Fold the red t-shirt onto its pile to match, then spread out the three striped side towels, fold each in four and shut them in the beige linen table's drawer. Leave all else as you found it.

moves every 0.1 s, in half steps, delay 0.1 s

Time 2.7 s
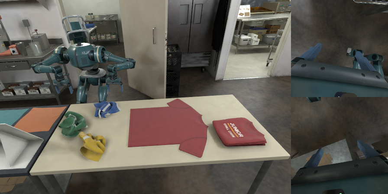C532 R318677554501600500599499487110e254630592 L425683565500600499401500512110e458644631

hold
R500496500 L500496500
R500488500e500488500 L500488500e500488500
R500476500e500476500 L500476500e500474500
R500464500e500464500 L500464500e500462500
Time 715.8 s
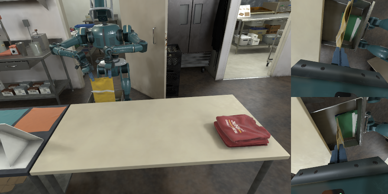C532 R388647548526597500497500600003e310589590 L422641547491600500497500600003e488593590

R500500460 L500500460e483490492
R502510466e521500490 L500510466
R501518474500500500500e515500494 L501518476
R500520498e502508500 L500518500
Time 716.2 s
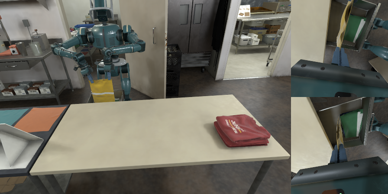C532 R388650541526597500497500600003e315589588 L422643541491600499497500600003e485592589

R499516524e487510507 L499514524
R498512538e479502510 L500508538
R499512542 L502510540
R500512540 L500508538
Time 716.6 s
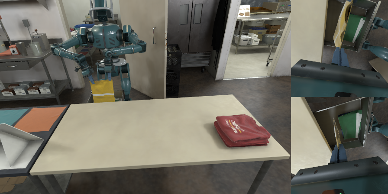C532 R388653549526597500497501600003e311591589 L422646549491600499497501600003e489594591

R500512540 L500508540
R498512540 L498508540
R498512540 L500508540
R500514538 L500510538
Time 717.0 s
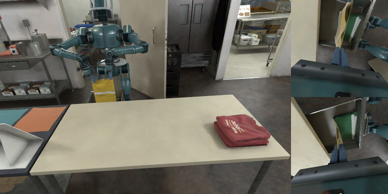C532 R387655558526597500498501600003e307592591 L422648558491600499497501600003e492596592

R500516538 L500514538
R500520538 L500516536
R498520536 L498518536
R498522534 L498522534
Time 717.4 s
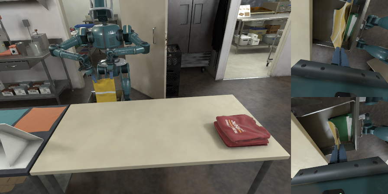C532 R387659565526597500497501600003e304594593 L422651564491600499497501600003e495598594

R498526532 L500524532
R499528528e493508505 L501528528
R499530526e493508505 L499530526
R500530522e498510504 L500532522
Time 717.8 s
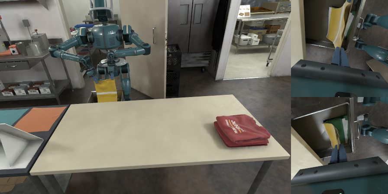C532 R387666572526597500497501600003e303596595 L421657571491600499497500600003e497601596

R500530520 L500534520
R500524514 L500530516
R499518510 L499520510
R499510506 L500510504
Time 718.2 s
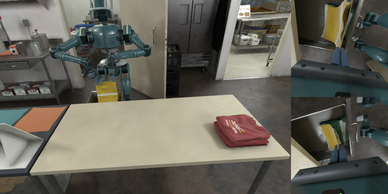C532 R387670574526597500497501600003e303599595 L421663574492600499497500600003e497604597

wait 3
L500500500
R500502500 L500502502
R500506504 L499508506
R501512510 L501514510
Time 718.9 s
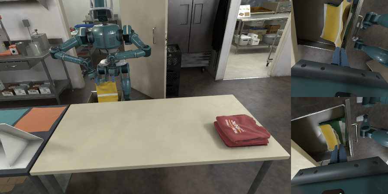C532 R387671575526597500497501600003e303599595 L421664575492600499497500600003e497605598

R500518516 L500522516500502502500
R502524518502500498500 L500528518e505508507
R500530514 L500532516
R499532510 L499532510502500500500
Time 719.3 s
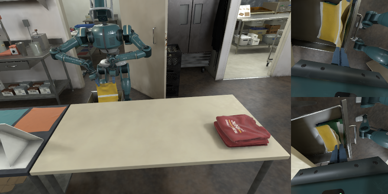C532 R387677578526596501497500600003e303602596 L422670578491600500498500600003e498607599

R499532506 L500536504
R500532500 L500536500500500500500
R500534498 L500536498
R501532494 L500534496
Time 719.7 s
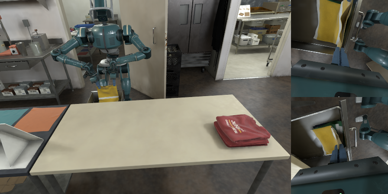C532 R387684578526596501497500600003e304606597 L421678578491600500498500600003e497611600

R502524486 L500526484
R500516478 L501518474
R501508472 L500512468
R500506468 L500508466
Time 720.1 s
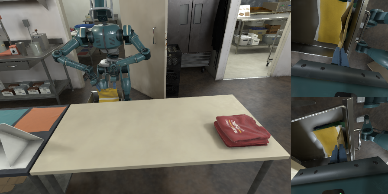C532 R387687574526596501497500600003e306608596 L421682573491600500498500600003e495612599

R500508468 L500508466
R502510468 L502512466
R501512470 L502516468
R501516472 L501518470
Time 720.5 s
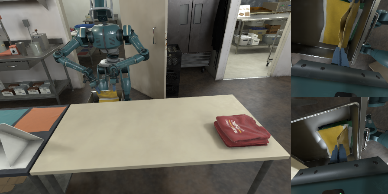C532 R387690567526596501497500600003e309609595 L422685565491600500498500600003e492613598

R501518474 L501520472
R499520474 L499522472
R499520474 L501524472
R501520476e519504492 L501524474
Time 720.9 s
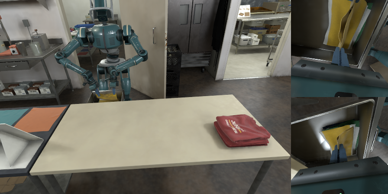C532 R388694561526596501497499600003e312611594 L422690559491600500498500600003e489615597

R500522478 L501526476
R500524480 L500526478
R500526482 L500528480
R500526482 L500528480
